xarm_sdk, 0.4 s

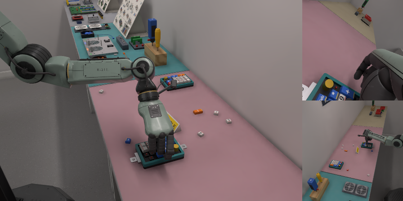R 723 -48 42, 4 -8 -100, 40 -91 9, 31, tips 21 21 132, 22 89 132, 8 54 86, -13 49 77. Base. Camera 769 -621 603, -12 83 -54, 99 14 0
arm.set_servo_cartesian([723.3, -47.6, 42.1, 175.0, -0.1, 23.5])
arm.set_gripper_position(228)
arm.move_thumb(21.0, 21.3, 132.4)
arm.move_index(21.7, 89.1, 132.3)
arm.move_middle(8.0, 53.5, 85.9)
arm.move_ring(-13.2, 49.2, 76.6)
base.move(0.0, 0.0, 0.0)

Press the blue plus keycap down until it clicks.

arm.set_servo_cartesian([723.7, -49.0, 43.8, 174.0, 0.1, 23.5])
arm.set_gripper_position(253)
arm.move_thumb(20.5, 19.7, 133.9)
arm.move_index(20.5, 93.1, 135.6)
arm.move_middle(8.0, 52.8, 89.1)
arm.move_ring(-13.3, 48.6, 79.6)
base.move(0.1, 0.0, 0.0)
